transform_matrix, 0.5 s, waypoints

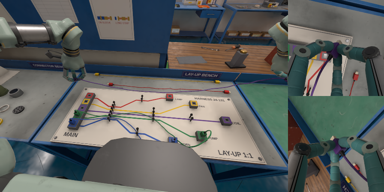R 501 -536 1062, 6 -69 -72, -5 72 -69, 11, tips 0 -10 143, 15 5 145, -14 5 145. L 520 420 964, -4 34 -94, 75 63 20, 11, tips 0 11 143, 15 -5 145, -14 -4 145. Base. Camera 104 8 1341, 66 7 -75, 10 -99 0
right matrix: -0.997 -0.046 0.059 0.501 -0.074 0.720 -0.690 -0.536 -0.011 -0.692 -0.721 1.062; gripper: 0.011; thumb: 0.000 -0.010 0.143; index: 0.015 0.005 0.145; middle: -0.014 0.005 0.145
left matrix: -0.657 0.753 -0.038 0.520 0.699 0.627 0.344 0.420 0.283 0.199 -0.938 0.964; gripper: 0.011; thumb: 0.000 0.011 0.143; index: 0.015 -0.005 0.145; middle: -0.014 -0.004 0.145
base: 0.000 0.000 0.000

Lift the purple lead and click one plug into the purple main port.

right matrix: -0.999 -0.022 0.025 0.443 -0.033 0.794 -0.607 -0.548 -0.007 -0.607 -0.795 1.100; gripper: 0.000; thumb: 0.000 -0.008 0.142; index: -0.003 0.002 0.136; middle: 0.004 0.002 0.137
left matrix: -0.239 0.906 -0.349 0.456 0.958 0.280 0.070 0.391 0.161 -0.318 -0.934 0.952; gripper: 0.000; thumb: 0.000 0.009 0.143; index: -0.002 -0.002 0.137; middle: 0.003 -0.002 0.137
